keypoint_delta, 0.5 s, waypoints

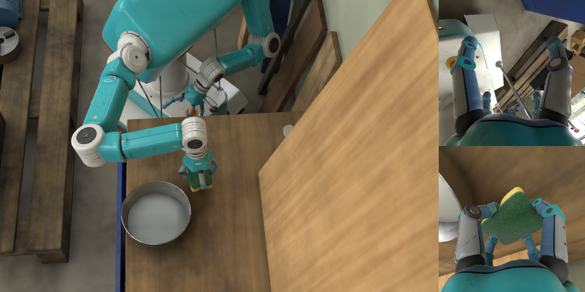R -37 1632 851, 6 100 -6, 98 -5 21, 48, tips 0 -35 124, 39 0 124, 0 27 124, -39 0 124. L -110 1880 1232, -50 82 -27, 11 -25 -96, 126, tips 0 73 123, 73 0 123, 0 -73 123, -73 0 123. Camera 2245, 1 86 50, 100 -1 0

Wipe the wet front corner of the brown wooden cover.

R422503570515499507485501500t500504499i492500499m500495498r509500499 L500501500500499500500499500
